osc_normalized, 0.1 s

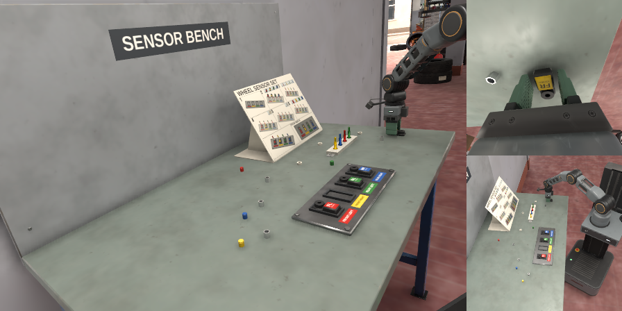R -78 -562 21, 0 0 -100, -89 -45 0, 46. Base. Camera 962 292 435, -34 -87 -34, -90 41 -13

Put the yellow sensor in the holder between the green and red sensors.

[0.000, 0.000, 0.000, 0.000, 0.000, 0.000, 0.88, 0.000, 0.000, 0.000]
